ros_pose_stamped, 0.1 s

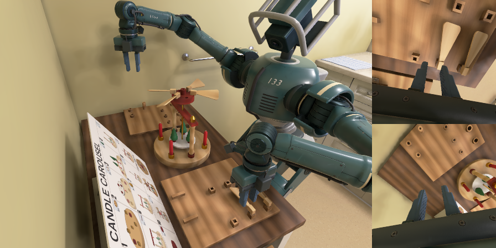R 528 -304 1092, 0 0 -100, -86 51 0, 30. L 369 288 884, 0 5 -100, -100 -2 0, 25. Base. Camera 699 553 1388, -37 -75 -55, -90 43 2
right_pose: {position: {x: 0.5283, y: -0.3039, z: 1.0922}, orientation: {x: 0.497, y: -0.868, z: 0.000, w: 0.002}}
right_gripper: {position: 0.0299}
left_pose: {position: {x: 0.3692, y: 0.2877, z: 0.8840}, orientation: {x: -0.716, y: 0.698, z: 0.018, w: 0.019}}
left_gripper: {position: 0.0253}
base: {forward: 0.0000, left: 0.0000, turn_left: 0.000}

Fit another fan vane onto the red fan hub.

right_pose: {position: {x: 0.5283, y: -0.3041, z: 1.0921}, orientation: {x: 0.497, y: -0.868, z: 0.000, w: 0.002}}
left_pose: {position: {x: 0.3551, y: 0.2957, z: 0.8698}, orientation: {x: -0.708, y: 0.705, z: 0.021, w: 0.020}}
base: {forward: -0.0001, left: 0.0002, turn_left: 0.000}
